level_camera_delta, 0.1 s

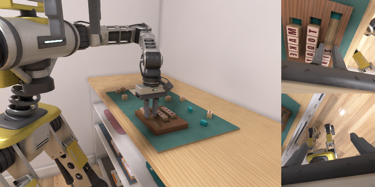R -110 4 360, 0 100 0, -26 0 -97, 110. L 44 319 667, 0 100 0, -91 0 -42, 23. Base. Camera 365, 1 33 94, 100 -2 0

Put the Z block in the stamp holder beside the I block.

R500500500 L500500500500500500515
